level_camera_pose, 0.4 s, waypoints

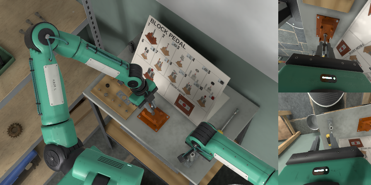R 111 1673 476, 0 100 -1, -75 0 66, 35. L -70 1750 696, 29 93 -25, 66 0 75, 15. Base. Camera 1857, -6 91 40, 100 7 0
R528918369500600499425500566035 L482938424529593475566500575015 B500500500

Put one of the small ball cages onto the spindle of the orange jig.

L482948424529593475566500575000
